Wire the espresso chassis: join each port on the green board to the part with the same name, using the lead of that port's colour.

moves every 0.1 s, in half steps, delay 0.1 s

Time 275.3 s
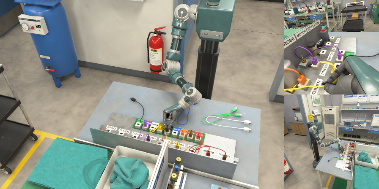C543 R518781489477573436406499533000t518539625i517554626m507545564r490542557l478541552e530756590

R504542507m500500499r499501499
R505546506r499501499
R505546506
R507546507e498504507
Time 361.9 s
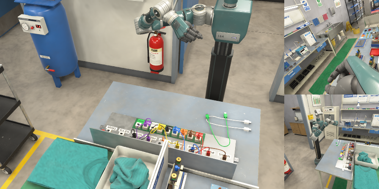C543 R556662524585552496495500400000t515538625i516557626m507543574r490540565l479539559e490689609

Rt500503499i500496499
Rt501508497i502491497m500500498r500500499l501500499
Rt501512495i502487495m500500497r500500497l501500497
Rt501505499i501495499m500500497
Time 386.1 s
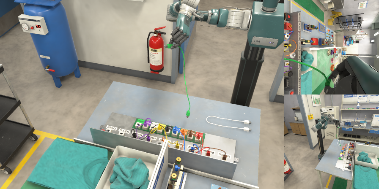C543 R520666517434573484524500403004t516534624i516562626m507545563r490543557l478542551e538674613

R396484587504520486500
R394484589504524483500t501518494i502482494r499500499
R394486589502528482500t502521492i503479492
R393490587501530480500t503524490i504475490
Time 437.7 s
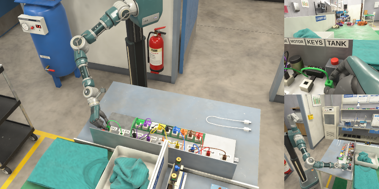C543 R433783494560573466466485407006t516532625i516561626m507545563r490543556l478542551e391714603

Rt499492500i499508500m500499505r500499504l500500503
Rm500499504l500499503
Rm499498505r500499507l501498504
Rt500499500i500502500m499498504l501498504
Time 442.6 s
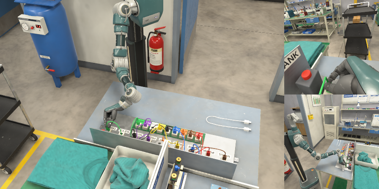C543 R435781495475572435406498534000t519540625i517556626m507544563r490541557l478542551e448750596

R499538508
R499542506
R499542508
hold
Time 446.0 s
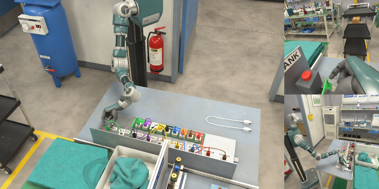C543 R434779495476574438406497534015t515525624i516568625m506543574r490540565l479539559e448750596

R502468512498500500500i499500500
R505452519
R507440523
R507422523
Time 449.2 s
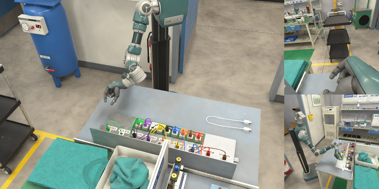C543 R439752516459574446419497558015t515526624i515568625m506544574r490540566l479539559e475749604

B543563441
B543564440
B543564440
B542564440
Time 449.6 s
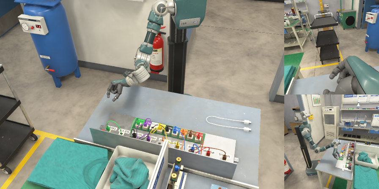C543 R442752522452574453428497569015t515526624i515568625m506544574r490540566l479539559e488749604

B541563441
B540561443
B539558445
B537555448
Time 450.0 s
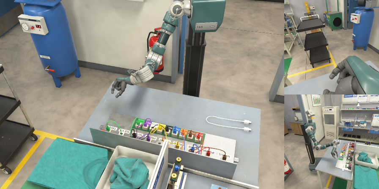C543 R447752531444574463442497582015t515526624i515568625m506544574r490540566l479539559e510749602

B534551452
B531547456
B527543460
B524538464
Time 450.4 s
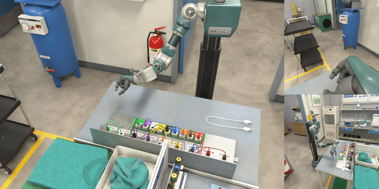C543 R451752535440574470452497588015t515526624i515568625m506544574r490540566l479539559e520749599

B520532470
B516526476
B512520482
B508514487
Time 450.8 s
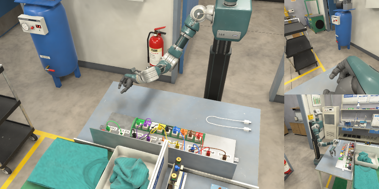C543 R454752538437574475460497592015t515526624i515568625m506544574r490540566l479539559e528749596

B504507493
hold
hold
R514490501500484500500t500496500i500503500
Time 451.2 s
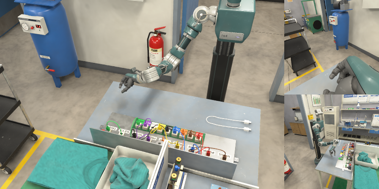C543 R455752539437574477463497593015t515526624i515568625m506544574r490540566l479539559e531749595

R529480497502466499500i500504500
R551478496500444497500
R569484495496430495500t500498500e506526591
R579492494499422496500e504522604
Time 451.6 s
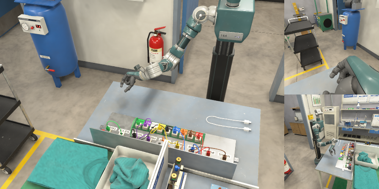C543 R460750538444575464444498583021t515522624i515572625m506544574r490540566l479539559e531752602

R579496491503420497500e498510601
R581500487506420498500e495500593
R579500486507420496500e489488587
R579502486509420498500e483480579
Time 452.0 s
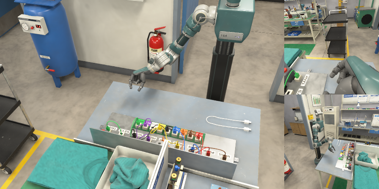C543 R477749535474577442409500541022t515521624i515572625m506544574r490540566l479539559e531754623

R578504484510420499500e477472572
R580506483511420501500e468464561
R580504480513420503500e460456549
R580506480512420505500e454452536
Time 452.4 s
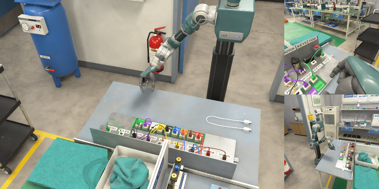C543 R494750532508581442401500486022t515521624i515572625m506544574r490540566l479539559e527749637

R580506480512420505500
R580508480512422508500
R580508477512422511500
R583510478510422512500
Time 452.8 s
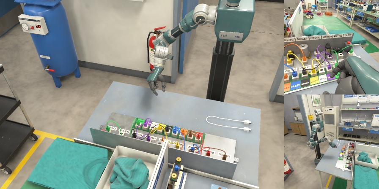C543 R514752528534587465428500430022t515521624i515572625m506544574r490540566l479539559e515737641

R583510478510422515500
R583510478507422518500
R584510479505424519500
R585510481502424522500e493502433
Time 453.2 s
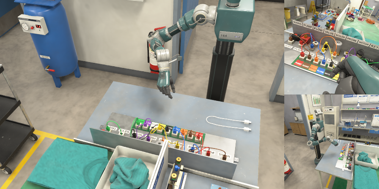C543 R529754525537592488469500405022t515521624i515572625m506544574r490540566l479539559e509731634

R585512481501424523500
R588512481498424523500
R588514481495424522500
R588514484490424522500
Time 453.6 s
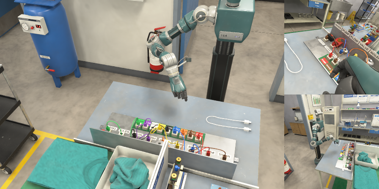C543 R545757522524597506522500403022t515521624i515572625m506544574r490540566l479539559e509732619

R588514486487424522500
R589514488484424521500
R589514488480424520500
R588516489477426516500
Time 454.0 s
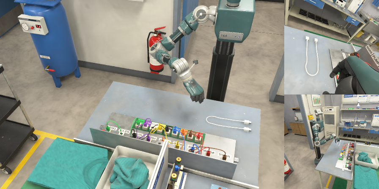C543 R562760519506600506570500428022t515521624i515572625m506544574r490540566l479539559e513735604

R586516491475426513500
R585518489472426510500
R583518490471426509500
R582520492470426504500
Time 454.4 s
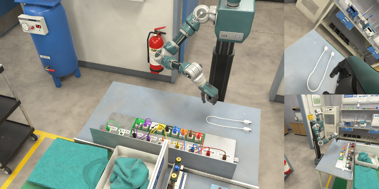C543 R580764516497599489596500473022t515521624i515572625m506544574r490540566l479539559e520738592

R580522490469426500500
R579522489469428494500
R579524489468428490500
R576526488468428487500
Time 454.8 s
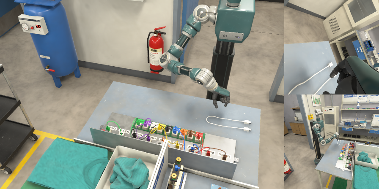C543 R598769512511594467595500531022t515521624i515572625m506544574r490540566l479539559e529741582

R575528487470428483500
R574528485472428479500
R574532485474428475500
R572536484477430472500
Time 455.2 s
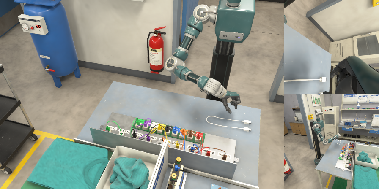C543 R612773510537585462573499569022t515521624i515572625m506544574r490540566l479539559e537742576

R568540482481434471500
R558540485486448477500
R545538488492464484500
R527532495495482491500
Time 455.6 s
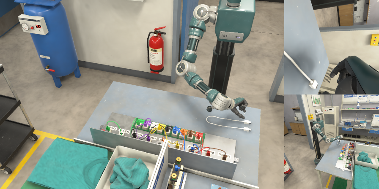C543 R628782506569569477532499595022t515521624i515572625m506544574r490540566l479539559e555742564

R514524498
R506514501
hold
R501500502
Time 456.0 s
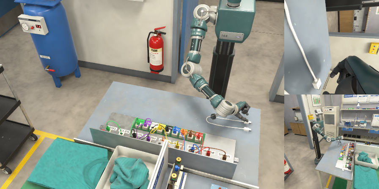C543 R631786506572566480527500596022t515521624i515572625m506544574r490540566l479539559e558742563

hold
R501500502
R500508500501500502500
R499516498503502503500t500502500i500498500
R499524498t500504499i500495499r500500499
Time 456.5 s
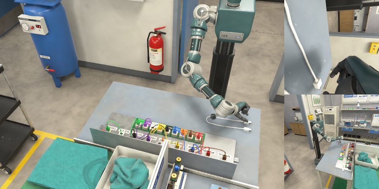C543 R631787506571567480528499596022t515521624i515572625m506544574r490540566l479539559e559742563

R500526500t500502500i500498500r500500499
R501524502t500503500i500496500
R504518502t500500501i500499501r500500501
R503512500t500501500i500498499
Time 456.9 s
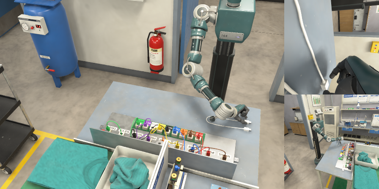C543 R630791505571568480528499596018t515524624i515570625m506544574r490540565l479539559e560742563

R501506502t500506499i501493498m500500499r500500499l500501499
Rt500501500i499500500m500500501r500501500l500501500
Ri500502501m500500501r500501500
Rm500500501r500500501l500500501
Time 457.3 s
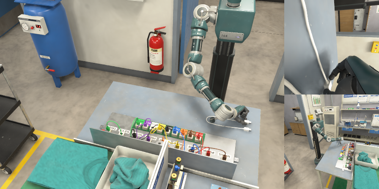C543 R630793505571568480528499596011t515528624i516565624m506544574r490540565l479539559e561742563

Rt500503500i500495500
Rt500504500i500495500
Rt500505500i500495500
Rt499504500i500495500
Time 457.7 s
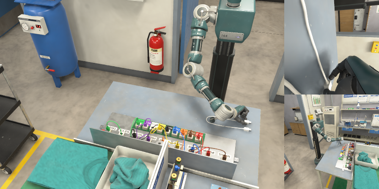C543 R630793505571568480528499596011t515528624i515564626m506544575r490540566l478539560e561742563

Ri500495500
Rt500501500i501494500
Rt501504499i501495498m500500499r500500499
Rt501509498i501492497m500500497r500500497l501500498
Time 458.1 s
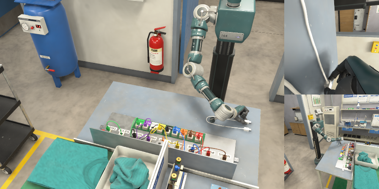C543 R630793506571568480528499596007t515530625i516560626m506544575r490540566l478539560e561742563

Rt502514496i502489495
Rt501513496m500500497r500500497l501500497
Rt501514496i502488496m500500497r500500497
Rt501513496m500500497r500500497l501500497
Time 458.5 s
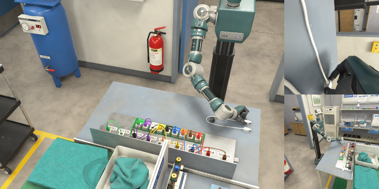C543 R630793505571568480529499596005t515532624i516560625m506544572r490540563l479539558e561742563

Rm500500497r500500497
hold
Ri502487496m500500497r500500497l500500498
hold
hold
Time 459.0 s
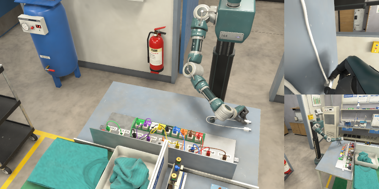C543 R630793505571568480528499596005t515532624i516560625m506544567r490540559l479539554e561742563

R503502500m500500497r500501498l500501498
hold
hold
R498476501t502513496i502486495m500501498r499501499l500501499
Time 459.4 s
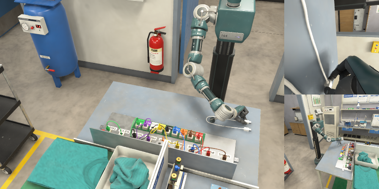C543 R630793505571568480528499596005t515532624i516560625m507544564r491541557l479540552e561742562

R494448502500504503500
R480414507503520513500t502514496r499502499
R468398514508540525500l500501500
R460404518516556531500
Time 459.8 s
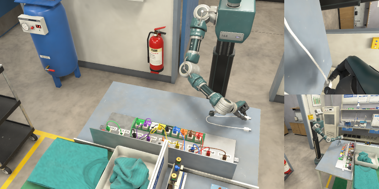C543 R627781506564572475537500593005t515532624i516560625m507545562r490542556l478541551e555742564

R462424516523564533500
R465440511530568532500
R468446509533570530500
R468452506537570526500
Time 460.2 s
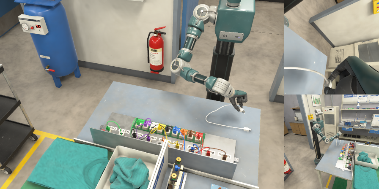C543 R618767508531589466574500568005t515532624i516560625m507545562r490543556l478542551e542740569

R467456507539568522500
R465458505543568517500
R464460504542568512500
R463460502544568505500
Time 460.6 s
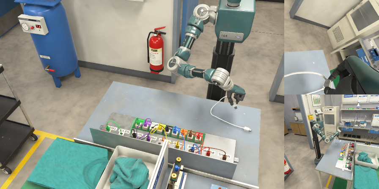C543 R609758509505599484597499525005t515532624i516560625m507545562r490543556l478542551e538736568

R463460502544568502500
R461462504544568497500
R461462504545568491500
R456460503542568485500
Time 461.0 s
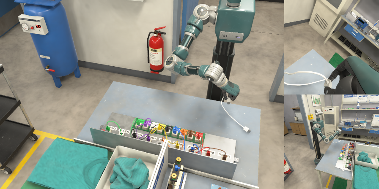C543 R601751511504599513597499478005t515532624i516560625m507545562r490543556l478542551e534733568

R456458503540568482500
R453454506538568476500
R454450507535568473500
R452440509531568469500
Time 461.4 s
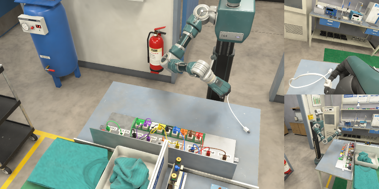C543 R592741512529590533576499435005t515532624i516560625m507545562r490543556l478542551e528734575

R451426510527566464500e456500560
R454402510523564462500e458494556
R461380509518560462500
R475368508513556463500
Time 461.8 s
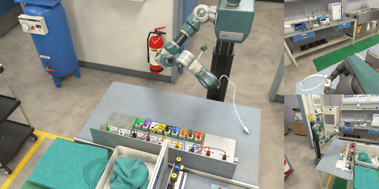C543 R583724513564573526538500407005t515532624i516560625m507545562r490543556l478542551e519734586

R487364506509550464500
R491362508506544466500
R489362509502540472500
R477366516500536479500
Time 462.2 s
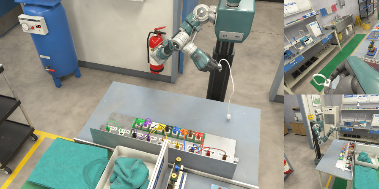C543 R579692513585552500501500400005t515532624i516560625m507545562r490543556l478542551e513727589

R464370525500532487500
R441382536500528497500
R421398543501524504500
R402416548503520510500
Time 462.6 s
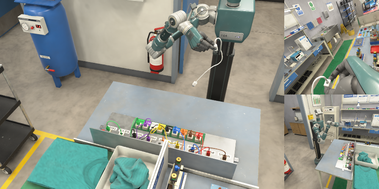C543 R570670517586549484482500402005t515532624i516560625m507545562r490543556l478542551e507717588

R392432551504516515500e462440542
R386448554504514517500
R384460555505512519500
R380472556507510520500
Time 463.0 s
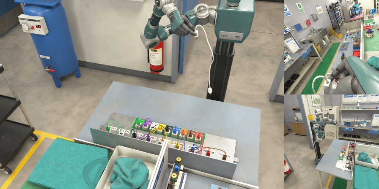C543 R547657527578557476470500405005t515532624i516560625m507545562r490543556l478542551e499704596

R377480556507510520500
R376490554507510520500
R377496553507510520500e484462584
R377504553510508521500e488462583
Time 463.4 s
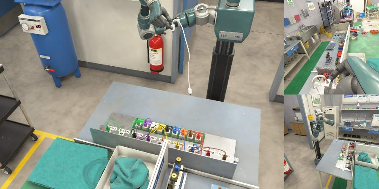C543 R520654538568568473464500407005t515532624i516560625m507545562r490543556l478542551e495696609

R377512553510510521500e494460589
R379520552510510521500e499468577
R379528549510510521500e503476566
R381536548510510521500e505482553
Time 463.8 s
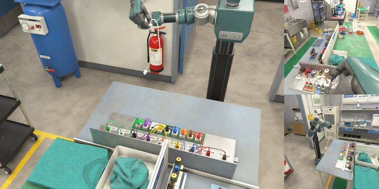C543 R494658549556579474458500409005t515532624i516560625m507545562r490543556l478542551e493689626

R384546545510512521500e507490546
R388560541510514518500
R395572536508516516500
R408590527506520513500
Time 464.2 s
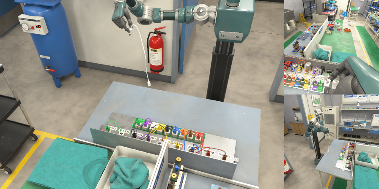C543 R469669558544587476450501413005t515532624i516560625m507545562r490543556l478542551e494686635

R422608519505524509500
R447624505503530503500
R472632495500534500500
R502636480497540497500
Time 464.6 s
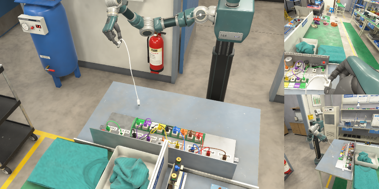C543 R454691561535589471436500423005t515532624i516560625m507545562r490543556l478542551e496704631

R522634471495544494500
R542628457492546494500
R553618445489544493500
R563606432491544495500
